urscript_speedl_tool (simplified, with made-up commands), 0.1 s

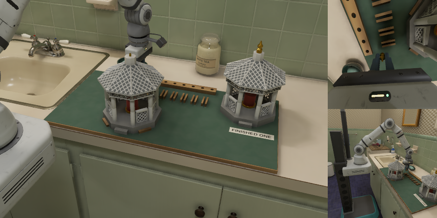R -74 549 1018, 0 100 0, -41 0 -91, 14. Base. Camera 1413, 1 56 83, 100 -2 0

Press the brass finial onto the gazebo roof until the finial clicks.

speedl(in_tool([0.016, 0.063, -0.217, 0.01, 0.00, -0.31]), a=5)
rq_move(254)
set_base([0.000, 0.000, 0.00])
